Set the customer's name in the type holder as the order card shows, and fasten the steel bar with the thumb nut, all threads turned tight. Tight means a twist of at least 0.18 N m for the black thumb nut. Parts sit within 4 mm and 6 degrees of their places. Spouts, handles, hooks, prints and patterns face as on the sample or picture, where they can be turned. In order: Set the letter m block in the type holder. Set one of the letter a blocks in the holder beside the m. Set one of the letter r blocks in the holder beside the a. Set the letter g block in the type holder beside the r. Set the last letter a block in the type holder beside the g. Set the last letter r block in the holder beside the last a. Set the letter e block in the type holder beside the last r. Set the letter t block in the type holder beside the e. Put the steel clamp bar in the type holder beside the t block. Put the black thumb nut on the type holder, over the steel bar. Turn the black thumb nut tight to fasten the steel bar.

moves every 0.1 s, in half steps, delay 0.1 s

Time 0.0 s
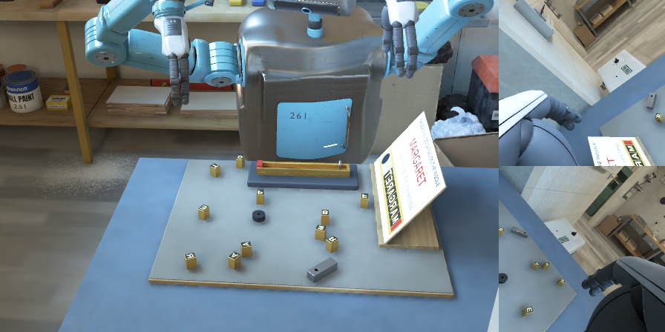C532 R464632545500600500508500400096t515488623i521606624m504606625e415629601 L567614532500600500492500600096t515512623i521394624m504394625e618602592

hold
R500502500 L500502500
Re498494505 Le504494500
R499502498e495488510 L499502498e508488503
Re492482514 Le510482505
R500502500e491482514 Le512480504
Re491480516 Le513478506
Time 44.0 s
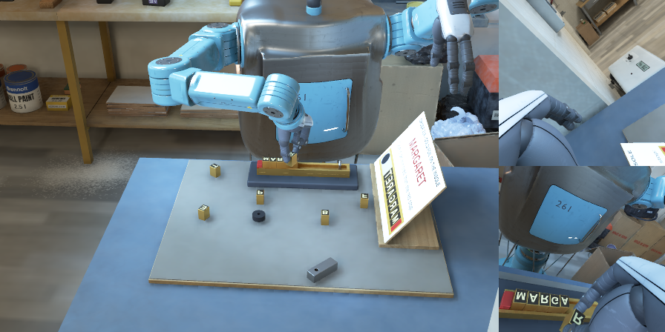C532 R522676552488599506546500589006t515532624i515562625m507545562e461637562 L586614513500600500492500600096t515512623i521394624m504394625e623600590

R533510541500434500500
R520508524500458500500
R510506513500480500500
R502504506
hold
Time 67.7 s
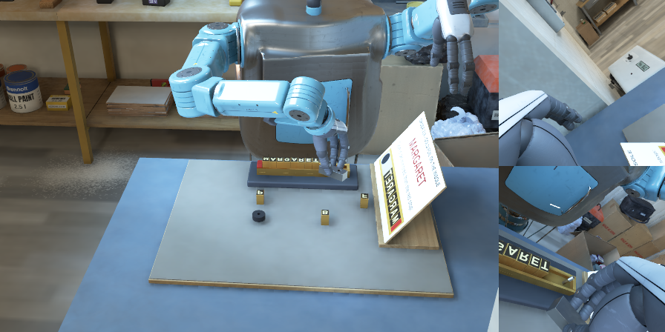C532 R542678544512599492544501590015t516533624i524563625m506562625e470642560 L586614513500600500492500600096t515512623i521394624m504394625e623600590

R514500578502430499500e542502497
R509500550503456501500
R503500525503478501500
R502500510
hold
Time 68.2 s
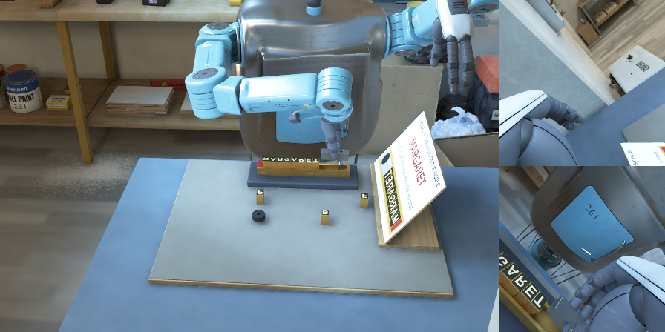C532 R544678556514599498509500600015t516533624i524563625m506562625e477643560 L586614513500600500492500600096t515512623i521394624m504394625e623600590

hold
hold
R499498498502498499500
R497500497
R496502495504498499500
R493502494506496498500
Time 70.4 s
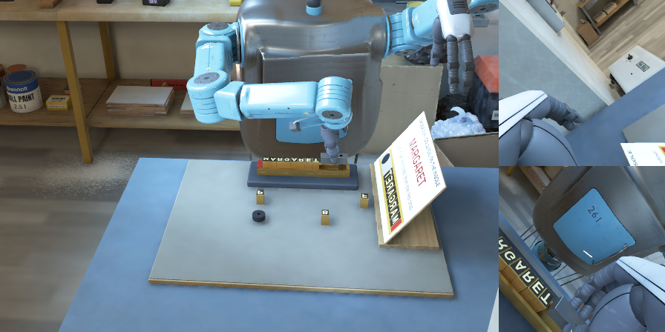C532 R544681556515599502506497600015t516533624i524563625m506562625e477645560 L586614514500600500492500600096t515512623i521394624m504394625e623600590

R500516500
R500518500
R500518500t501513496i499493498m500493497
R500514500t500505499i500498499m500497499
R500508500t500499500i500501500m500501500
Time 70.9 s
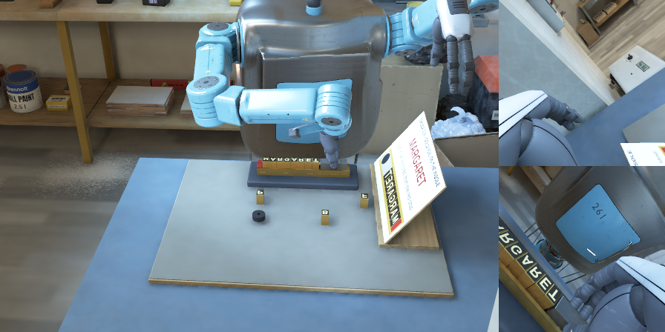C532 R544685556515599502506497600015t516532624i524563625m506562625e477648560 L586614514500600500492500600096t515512623i521394624m504394625e623600590

Rt500499500i500502500m500501500
Rt500498500i500502500m500502500
R500502500t500498500i500503500m500502500
Rt500495500i500506500m500506500
Rt500495500m500505500
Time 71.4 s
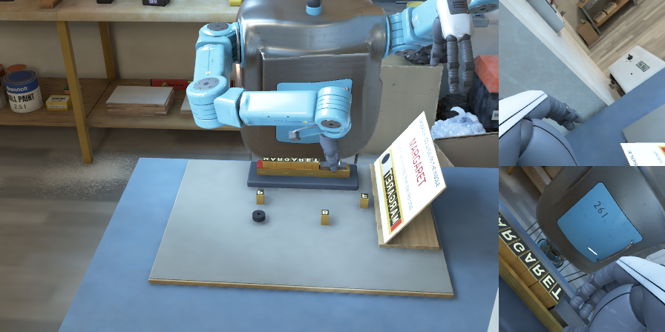C532 R544686556515599502506497600021t515529624i524566625m506565625e477648560 L586614514500600500492500600096t515512623i521394624m504394625e623600590

Ri500502501
R500496500t500497500i500501501m500502500
R499490498t500495500i500503501m500504500
R493480494500504500500t500496500i500503500
R480466482501516502500e477476501
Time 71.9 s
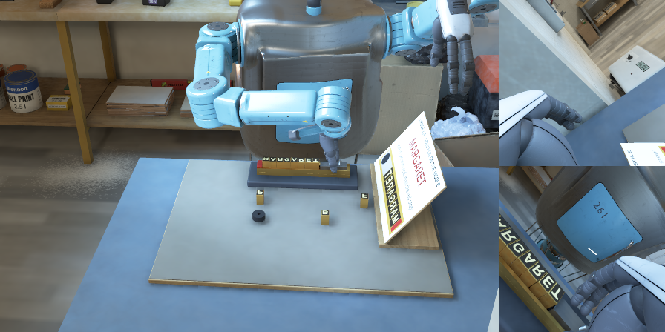C532 R544684555515599502506497600033t515523624i524571626m506571625e476647560 L586614514500600500492500600096t515512623i521394624m504394625e623600590

R462458463501532504500
R439462442500552506500
R422474428501566508500
R411486417502574510500e420486516
R408498414504578509500e426488519
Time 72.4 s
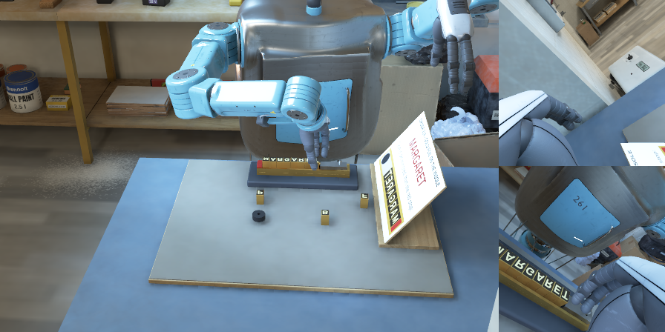C532 R529676542510599498547497588036t515521624i524573626m506573625e460642562 L586614514500600500492500600096t515512623i521394624m504394625e623600590

R407508412504578509500e436494519
R411518415506574509500e449500518
R424530427505564507500
R441536442504550505500
R463530465503532503500
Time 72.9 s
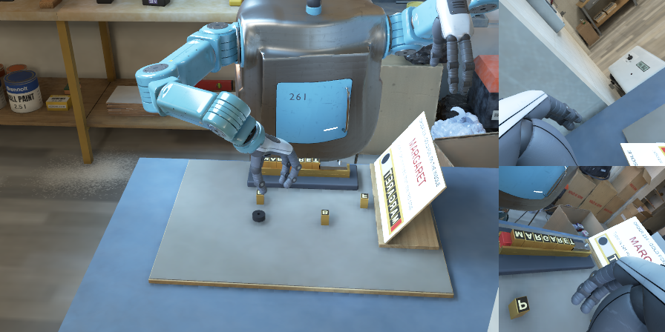C532 R506680520501600499591499541036t515521624i524573626m506573625e447643566 L586614514500600500492500600096t515512623i521394624m504394625e623600590

R482520481501516502500
hold
R499502498
hold
hold
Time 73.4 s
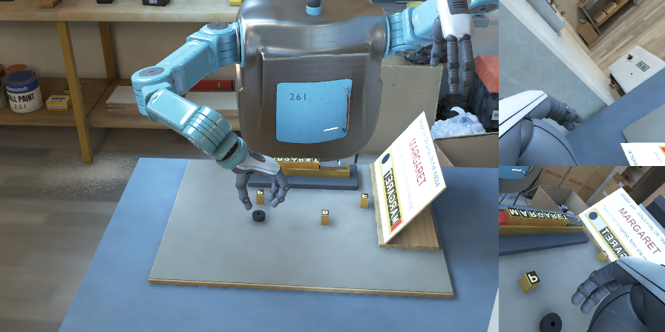C532 R502684516500600500595500530036t515521624i524573626m506573625e446644566 L586614514500600500492500600096t515512623i521394624m504394625e623600590

R499504503500502500500
R499510503500504500500
R498522505500506500500
R497530508501506502500
R497534510
R497534510500502500500t500504500i500497500m500497500
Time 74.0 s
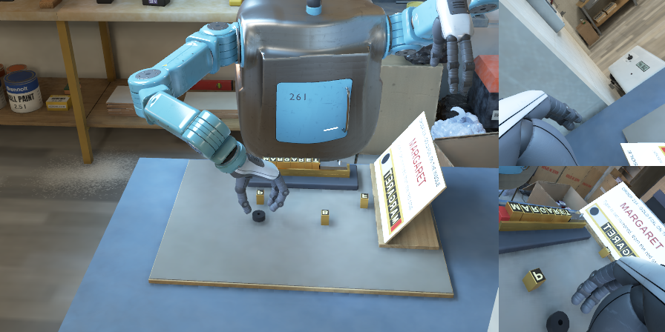C532 R502689518499600500596501526036t515521624i524573626m506573625e443647568 L586614514500600500492500600096t515512623i521394624m504394625e623600590

R498526507t500506500i500494500m500495500
R498516505m500495500
Rt500505500i500494500m500494500
Rt500504500i500494500m500494500
Rt500504500i500494500m500494500
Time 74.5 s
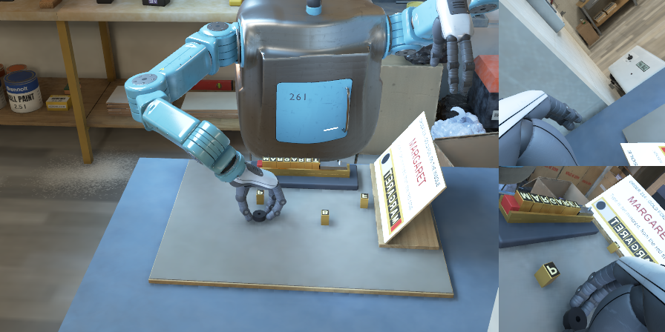C532 R501694519500600500597500526024t515527624i524566626m506567626e442649569 L586614514500600500492500600096t515512623i521394624m504394625e623600590

Rt500500499i499499500m500499500
Rt500507498i499498499m500498498
R500492500t501513496i499495498m500495497
R503478501500498500500t501517496i499492498m500493497
R514456509500488500500i499493498e510474494
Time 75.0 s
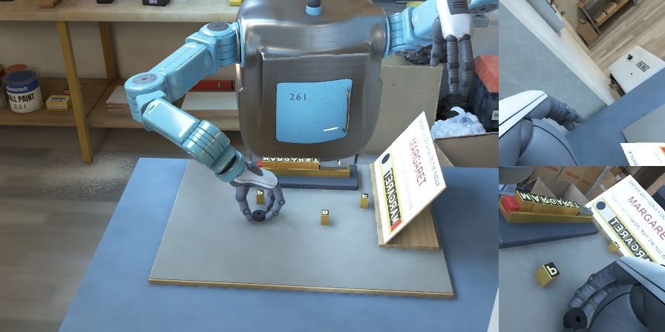C532 R501693519500600500597500526020t515529624i524563625m507565625e442648569 L586614513500600500492500600096t515512623i521394624m504394625e623600590

R530440522500474500500t501512497i499494498e523466487
R555430543500452500500t501509497i499495498m499494498e545466478
R577432560500432500500e572468470
R593448573500418500500t502511497e591474469
R602466578501410502500t502510498i499496499m500495498e606482473
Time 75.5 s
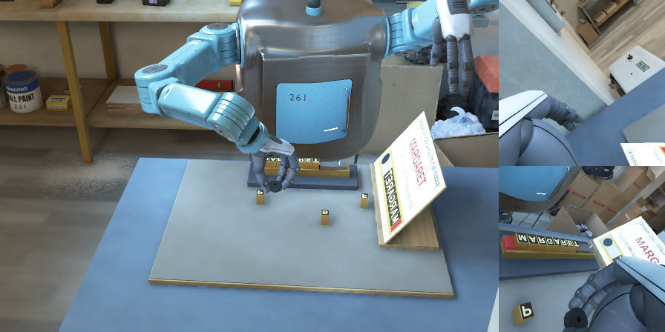C532 R517675532500600499573501569020t515529624i524563625m506564625e456640563 L586614514500600500492500600096t515512623i521394624m504394625e623600590

R605484581503408501500e620488477
R604496579503408501500t501511497i499495499e626484487
R596500574500416500500t501513497m500494498e618478499
R582500567500428500500t501514496i499493498m500493497e605468510
R557500546502448499500t501515496e578476512
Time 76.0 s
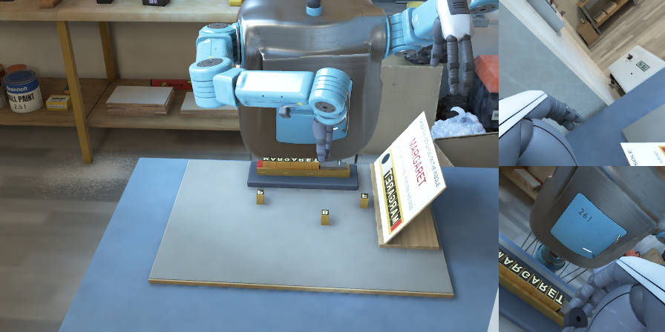C532 R543673552499600499501501600019t515529624i524563625m506565625e487634561 L586614514500600500492500600096t515512623i521394624m504394625e623600590

R534500525500470500500
R515502511500486500500
Rt501510498i499495499m499495499
hold
hold
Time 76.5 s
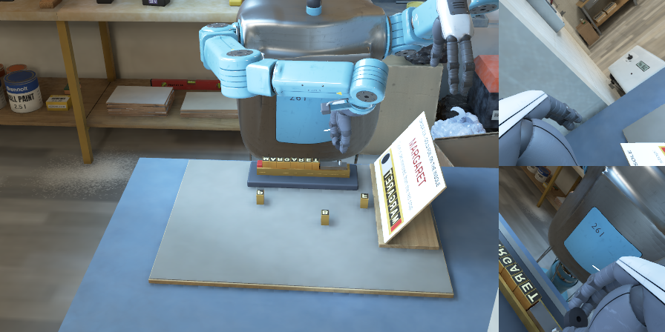C532 R548674556499600499487500599020t515529624i524563625m506565625e494633562 L586614514500600500492500600096t515512623i521394624m504394625e623600590

hold
R499502498
R499508496501500497500
R498514494
R496520495502500499500
